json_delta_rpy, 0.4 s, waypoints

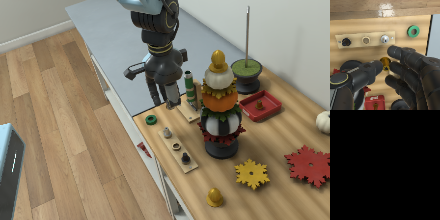R 543 328 161, -2 9 -100, -14 99 9, 10, tips 0 -16 175, 30 12 177, 0 17 179, -30 11 177. Camera 479 -327 730, 5 73 -68, 97 -21 -15

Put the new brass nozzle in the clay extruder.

{"arm": {"position": {"x": 50.9, "y": 75.8, "z": 60.5}, "rotation": {"roll": 0.3, "pitch": 0.5, "yaw": 23.1}, "grip": 0.00, "thumb": {"thumb_x": 0.0, "thumb_y": 4.5, "thumb_z": -2.0}, "index": {"index_x": 0.0, "index_y": -1.0, "index_z": 0.0}, "middle": {"middle_x": 0.0, "middle_y": -8.0, "middle_z": -2.0}, "ring": {"ring_x": 0.0, "ring_y": 0.5, "ring_z": 0.1}}}
